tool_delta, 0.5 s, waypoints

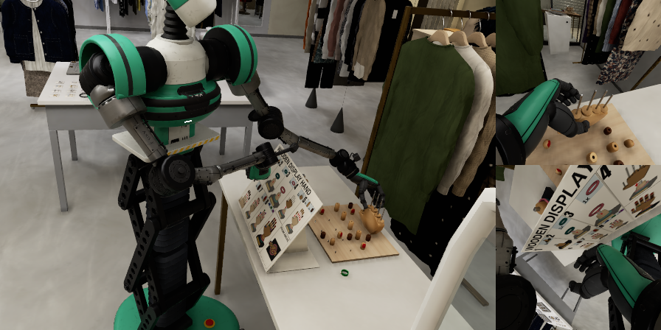R 96 677 1274, -32 12 94, 29 96 -2, 28, tips 15 25 124, 21 69 125, 4 68 125, -12 69 122, -28 71 109. L 565 829 1275, 16 71 -69, -98 1 -22, 49, tips 15 -15 124, 21 -79 125, 4 -79 126, -13 -79 122, -27 -81 109. Base. Camera 937, 5 48 88, 100 -10 0

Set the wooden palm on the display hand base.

R500500500500500500501t500500500m500500500r500500500l500500500 L500499538500500500501t500500500i500500500m500500500r500500500l500500500 B500500500
